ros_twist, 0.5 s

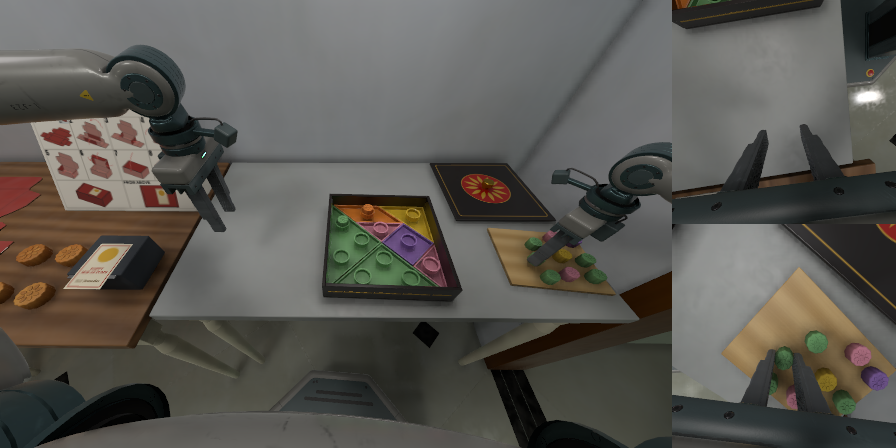R 472 -479 816, 0 0 -100, 54 -84 0, 27. L 451 274 931, 0 0 -100, -100 -3 0, 49. Base. Camera 132 5 1289, 66 5 -75, 7 -100 0

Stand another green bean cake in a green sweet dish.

right_twist: {linear: {x: -0.011, y: 0.170, z: 0.097}, angular: {x: 0.01, y: 0.00, z: 0.21}}
right_gripper: {position: 0.026}
left_twist: {linear: {x: 0.000, y: 0.000, z: 0.000}, angular: {x: 0.00, y: 0.00, z: 0.00}}
left_gripper: {position: 0.049}
cmd_vel: {linear: {x: 0.000, y: 0.000}, angular: {z: 0.000}}
